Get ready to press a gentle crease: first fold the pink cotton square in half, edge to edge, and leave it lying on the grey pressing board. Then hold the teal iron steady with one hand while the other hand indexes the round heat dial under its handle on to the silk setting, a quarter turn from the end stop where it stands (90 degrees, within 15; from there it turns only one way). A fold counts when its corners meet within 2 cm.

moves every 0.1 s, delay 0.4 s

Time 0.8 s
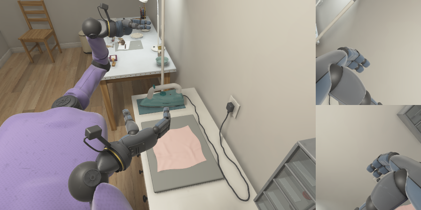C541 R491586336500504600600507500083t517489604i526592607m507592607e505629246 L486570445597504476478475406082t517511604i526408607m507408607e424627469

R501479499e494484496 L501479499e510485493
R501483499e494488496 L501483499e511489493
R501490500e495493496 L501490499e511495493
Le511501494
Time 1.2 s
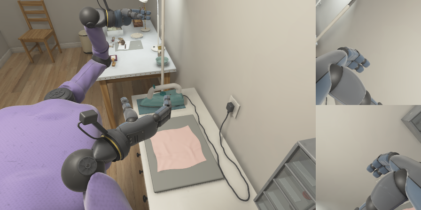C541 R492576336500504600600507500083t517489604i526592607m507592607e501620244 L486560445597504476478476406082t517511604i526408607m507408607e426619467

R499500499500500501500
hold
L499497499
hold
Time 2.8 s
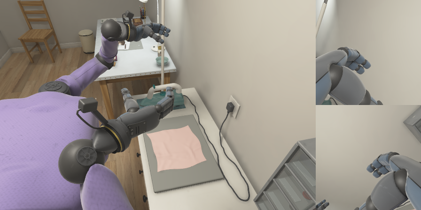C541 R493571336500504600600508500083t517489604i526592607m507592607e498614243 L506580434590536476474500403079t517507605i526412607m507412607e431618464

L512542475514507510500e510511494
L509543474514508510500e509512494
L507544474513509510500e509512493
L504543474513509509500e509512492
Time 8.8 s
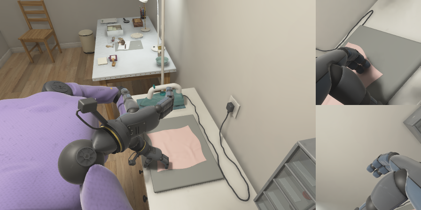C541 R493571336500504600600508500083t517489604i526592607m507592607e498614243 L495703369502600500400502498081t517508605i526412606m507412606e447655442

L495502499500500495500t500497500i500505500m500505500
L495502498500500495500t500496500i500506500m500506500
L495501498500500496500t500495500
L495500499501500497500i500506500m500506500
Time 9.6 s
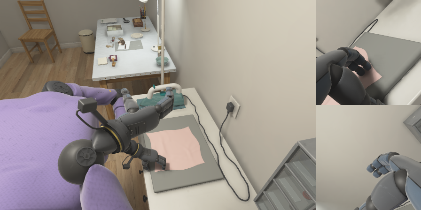C541 R493571336500504600600508500083t517489604i526592607m507592607e498614243 L493705368519598500402519498063t517498606i526419606m507419606e443660442

L496500498500500498500t500496500i500505500m500505500
L496500499500500497500t500496500i500505500m500505500
L495500498500500497500t500496500i500505500m500505500
L495500499500500497500t500496500i500505500m500505500
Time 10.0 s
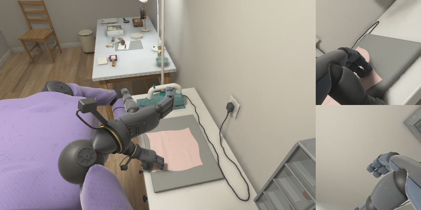C541 R493571336500504600600508500083t517489604i526592607m507592607e498614243 L492705368523597501403523498054t517493606i526424606m507424606e442661442

L496500499500500497500t500497500i500505500m500505500
L496500499500500496500t500497500i500505500m500505500
L496500499500500496500t500497500i500505500m500505500e500501499
L496500499501500495500t500497500i500505500m500505500
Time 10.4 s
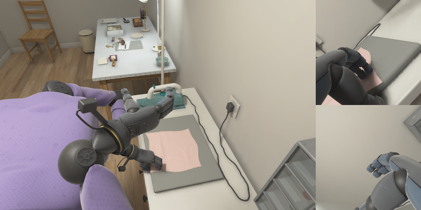C541 R493571336500504600600508500083t517489604i526592607m507592607e498614243 L490705368527596501404527498045t517489606i526428606m507428606e441662442

L496500498501500494500t501497500i500505500m500505500
L496501498500500494500t501497500i500505500m500505500
L496501499500500493500t501497500i500505500m500505500
L495501499500500492500t501497500i500505500m500505500
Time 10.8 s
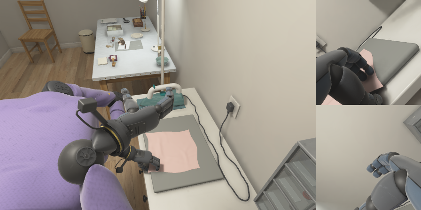C541 R493571336500504600600508500083t517489604i526592607m507592607e498614243 L489705367532595500405532498036t516485606i526433607m507433607e440663442

L495501499500500490500t501497500i500505500m500505500
L496501499501500489500t501497501i500505500m500505500
L496501499501500489500i500505500m500505500
L497500499500500492500t500498501i500506500m500506500
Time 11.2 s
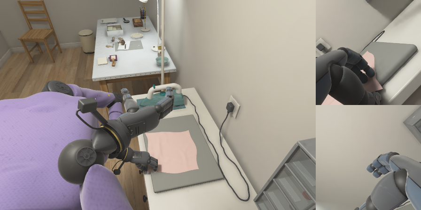C541 R493571336500504600600508500083t517489604i526592607m507592607e498614243 L488705367540592501408540498026t516481605i526439607m507439607e439665441

L498498499t500496500i500506500m500506500
Lt500495500i500506500m500506500
L499498499i500506499m500506499
Lt500495500i500507499m500507499
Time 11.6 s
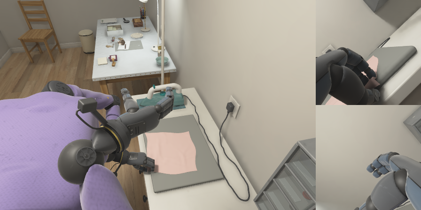C541 R493571336500504600600508500083t517489604i526592607m507592607e498614243 L486705366554584501416554499016t517476606i526444607m507444607e436669441

Lt500495500i500507499m500507499
L499498500t500495500i500506499m500506499
L498498500t500495500i500501499m500507499e504497500
L499495500t500494500m500507499
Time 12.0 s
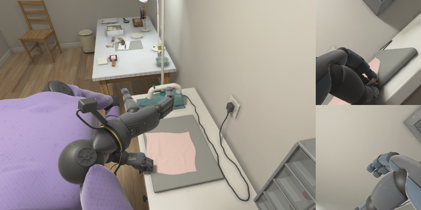C541 R493571336500504600600508500083t517489604i526592607m507592607e498614243 L486704366556583501417556499007t517471606i526449607m507449607e435669441

L499491500t500494499
L499488500t500494499
L499488500t501496498i500504498m500503498
L500491500t501492497i500506497m500504498
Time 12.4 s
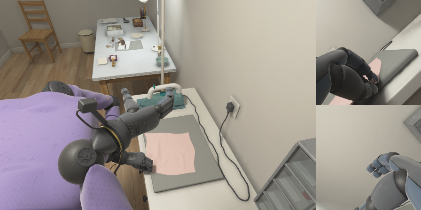C541 R493571336500504600600508500083t517489604i526592607m507592607e498614243 L486704366556583501417556499000t517467606i526453607m507453607e436669441

Lt501488496i500509496m500506498
Lt501488496
Lm500505498
hold
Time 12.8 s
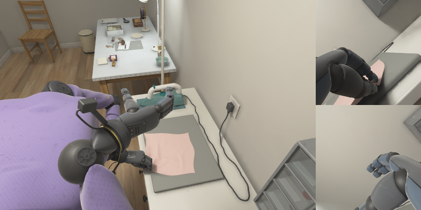C541 R493571336500504600600508500083t517489604i526592607m507592607e498614243 L486700366556583501417556499000t516465607i526453607m507453607e436668441

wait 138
L504494502500500505500
L509489504500500510500
L514485505500500514500
L517483506500500516500e517477505
L521482508500500517500e519473506
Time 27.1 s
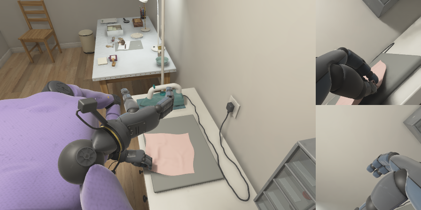C541 R493571336500504600600508500083t517489604i526592607m507592607e498614243 L486699366556583501417556499000t516465606i526454607m507454607e437667441

L525483510500500518500e518472505
L527489510499500519500
L528495511499500518500
L528502511499501518500
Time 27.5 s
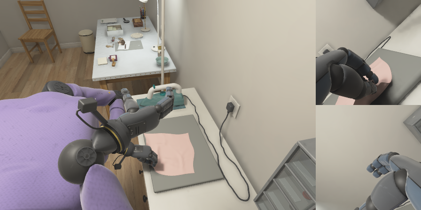C541 R493571336500504600600508500083t517489604i526592607m507592607e498614243 L492694368539592501408539499000t516465606i526454607m507454607e442661443

L528508511500501518500
L526512510500500516500
L524513509499500514500
L523513508499500511500
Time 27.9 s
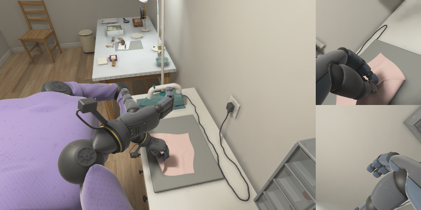C541 R493571336500504600600508500083t517489604i526592607m507592607e498614243 L503690372513599501401513499000t516465606i526454607m507454607e448650444

L523512506500500509500e514496486
L522508503500500507500
L521504499500500505500
L517502494500500504500
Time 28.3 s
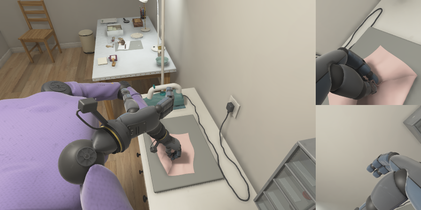C541 R493571336500504600600508499083t517489604i526592607m507592607e498614243 L514695377488599500401488500000t516465606i526454607m507454607e454647441

L513501490500500503500
L508500487
L504499485
L501499485
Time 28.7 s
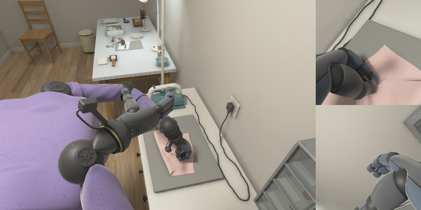C541 R493571336500504600600508500083t517489604i526592607m507592607e498614243 L524699378476597500403476500000t516465606i526454607m507454607e460646434

L499499486
L499500488
L500500491
L499499494
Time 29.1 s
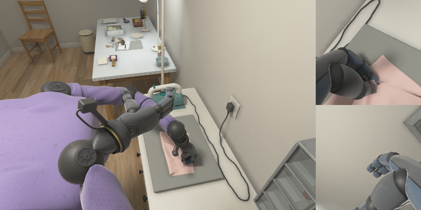C541 R493571336500504600600508500083t517489604i526592607m507592607e498614243 L528700373474596500404474500000t516465606i526454607m507454607e464646427

hold
hold
hold
hold
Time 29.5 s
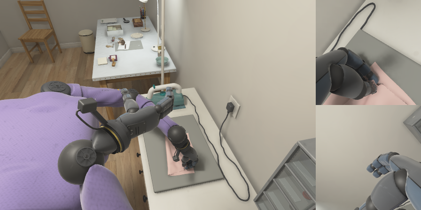C541 R493571336500504600600508500083t517489604i526592607m507592607e498614243 L529700367474596500404474500000t516465606i526454607m507454607e465646423

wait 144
L502500496
L504501493
L503501495
L500501498t502489496
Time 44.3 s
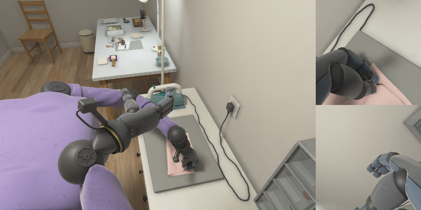C541 R493571336500504600600508500083t517489604i526592607m507592607e498614243 L529700367474597500403474500000t515465606i526454607m507454607e465647423

L499499500t502494497i500503497m500501498
L500498500t502500499i500499499m500498499
L502497501t501513500i500487500m500487500
L503496500t501507500i500494500m500494500
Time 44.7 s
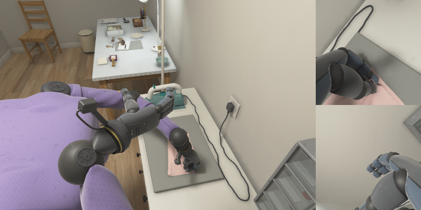C541 R493571335500504600600508500083t517489604i526592607m507592607e498614243 L530701365474597500403474500000t515465606i526454607m507454607e466647421

L505495500t500516500i500486500m500486500
L506495500t500505500i500497500m500497500
L509494500t500510500i500491500m500491500
L511491500500500499500t500504500i500497500m500497500
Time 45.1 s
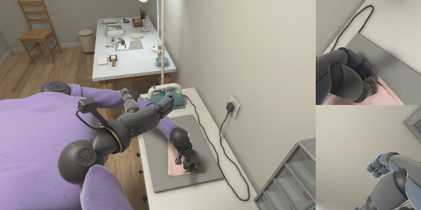C541 R493571336500504600600508500083t517489604i526592607m507592607e498614243 L531701365474596500404474500005t517469606i526448607m507448607e467647420

L511485501500500493500t500507500i500493500m500493500e503491500
L509481500500500488500
L504486501500500491500
hold
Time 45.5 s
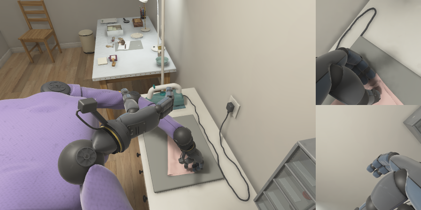C541 R493571336500504600600508500083t517489604i526592607m507592607e498614243 L535699365474596500404474500024t517479606i526440607m507440607e468646418

L499498500500500499500
hold
hold
L494500501501500498500t500494500i500506500m500506500
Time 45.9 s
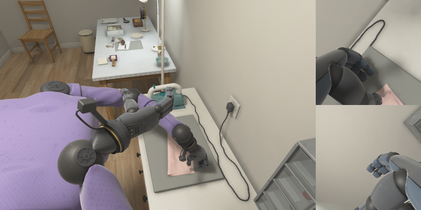C541 R493571336500504600600508500083t517489604i526592607m507592607e498614243 L538694365485599500401485500034t516484606i526434607m507434607e468643420

L488502501501500495500i500511500m500511500
L482503500500500493500t500494500i500508500m500508500
L478504500499500491500t500495500i500506500m500506500
L477504501500500491500t500496500i500503500m500503500
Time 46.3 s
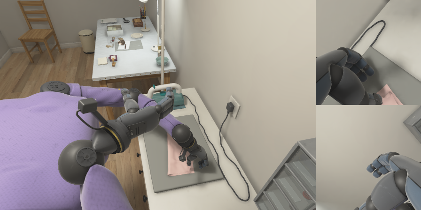C541 R493571335500504600600508500083t517489604i526592607m507592607e498614243 L538694365486599500401486500035t516485606i526434607m507434607e468643420

L478505501500500491500t500496500
L483506500500500493500t500499499i500502499
L488508499500500496500t501495499i500504499m500502499
L494509500500500498500t500499500i500500499m500500499
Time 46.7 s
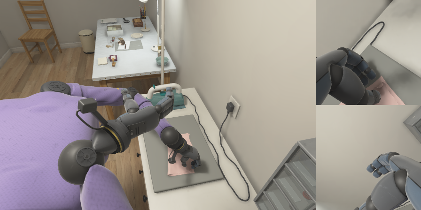C541 R493571336500504600600508500083t517489604i526592607m507592607e498614243 L531696365498600500400498500018t517478606i526444607m507444607e464646426

L497510500i500499500m500499500e499503500
L499508500
L499505500
hold
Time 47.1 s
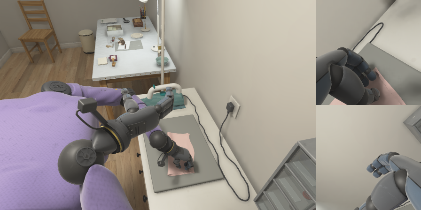C541 R493571336500504600600508500083t517489604i526592607m507592607e498614243 L525699365507600500400507500012t517474605i526447606m507447606e459650431

hold
hold
L499500500500500497500
L499501500500500495500t500503500i500498500m500498500
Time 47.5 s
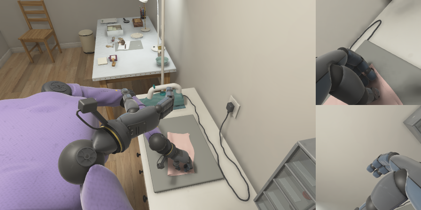C541 R493571336500504600600508500083t517489604i526592607m507592607e498614243 L525702365507600500400507500013t517474605i526445606m507445606e459652431

L499501500
L501501501500500500500t500505500i500496500m500496500
L502501501500500502500t500506500
L502501500500500502500t501508500i500495500m500495500
L502501500500500502500t500507500
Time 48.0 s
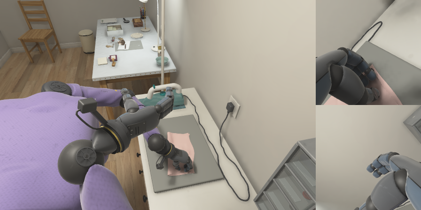C541 R493571336500504600600508500083t517489604i526592607m507592607e498614243 L525702365510599500401510500014t516475605i526445606m507445606e458653431

L502501500t501509500i500495500m500495500
L502501500500500502500t501509501
L501501500t501510501i500495500m500495500
L501501500500500502500t501509501
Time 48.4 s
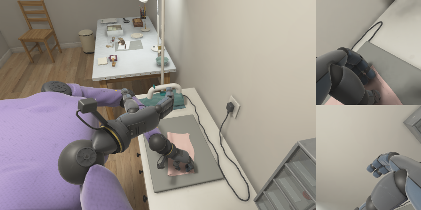C541 R493571336500504600600508500083t517489604i526592607m507592607e498614243 L526702365509600500400509500023t516479605i526441606m507441606e459652430

L501501500500500502500t501511500i500495500m500495500
L501501500500500502500t501510500i500497500m500497500
L501501500t501511499i500495500m500495500
L502501500500500502500i500497500m500497500
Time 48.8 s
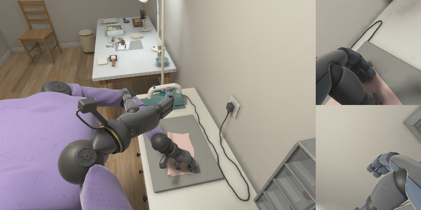C541 R493571336500504600600508500083t517489604i526592607m507592607e498614243 L527702365506600500400506500033t516485605i526436607m507436607e460652429

L501501500
L500501500t500504500
Lt500501501
Lt500500501
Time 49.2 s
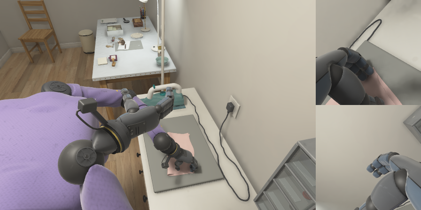C541 R493571336500504600600508500083t517489604i526592607m507592607e498614243 L529702365504600500400504500046t517493605i526431607m507431607e461651429

Lt500498501
L499501500501500501500t500498500
L499501501501500504500t500497500
L500502501500500506500t500496500i500502500m500502500
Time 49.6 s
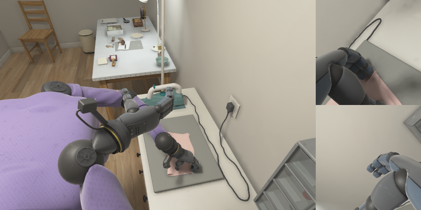C541 R493571336500504600600508500083t517489604i526592607m507592607e498614243 L529703365502600500400502500052t517497605i526429606m507429606e461651428

L500501501500502504500t500495500
L500502502500504502500t500495500i500503500m500503500
L501502502500506501500t500495500i500503500m500503500
L501502502500506501500t500495500i500504500m500504500
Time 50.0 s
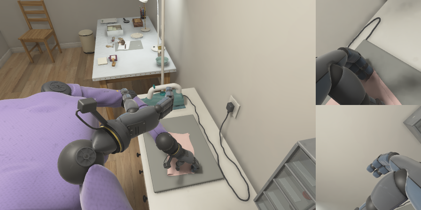C541 R493571336500504600600508500083t517489604i526592607m507592607e498614243 L529703365499600500400499500051t517495606i526429606m507429606e462650427

L501502502500507502500t500495500
L500502502501507502500t500499500i500501500m500500501
L499502502t500495499i500503500m500501500
L499502501500502501500t500491499i500506499m500503500
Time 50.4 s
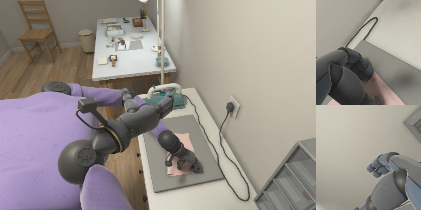C541 R493571336500504600600508500083t517489604i526592607m507592607e498614243 L530703365496600500400496505042t517490606i526432606m507432606e462649427

Lt500490499i500507499m500504500
Li500507499
Lt499505501i500497501m500497501
L497501501i500495501
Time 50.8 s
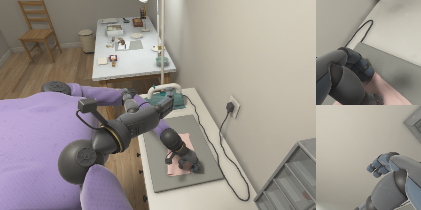C541 R493571336500504600600508500083t517489604i526592607m507592607e498614243 L531703366495600501401495513036t517486606i526435606m507435606e462648428

Li500494501m500494501
Li500495501m500495501
L499501501500499498500i500495501m500495501
L498500501499499492500e495503506
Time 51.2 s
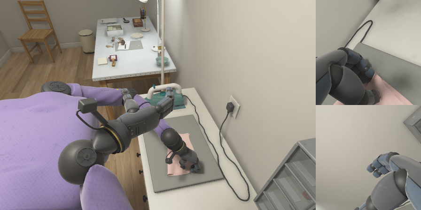C541 R493571335500504600600508500083t517489604i526592607m507592607e498614243 L531703366495600501401495514023t517478605i526439606m507439606e462648428

L497499501499500490500
Li500499501
Li500502500m500502500
Lt500501500
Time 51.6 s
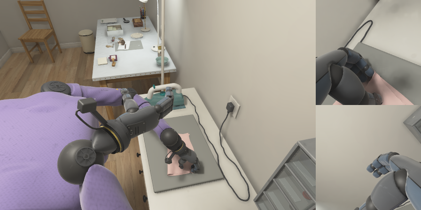C541 R493571336500504600600508500083t517489604i526592607m507592607e498614243 L531703366496600501401496514034t516484606i526435606m507435606e462649428

L499499500500500499500
L499498500499500497500
L499498500499500493500
L497498500498500487500t501500500
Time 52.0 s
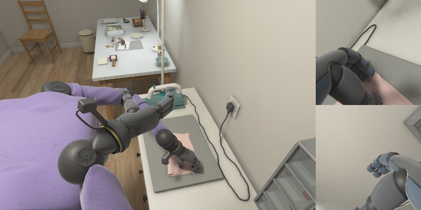C541 R493571336500504600600508500083t517489604i526592607m507592607e498614243 L531702366505600500401505514036t516485606i526433607m507433607e460649431

L497498501498500486500i500501500m500501500
L500499502
L504500503500500497500
L507501503
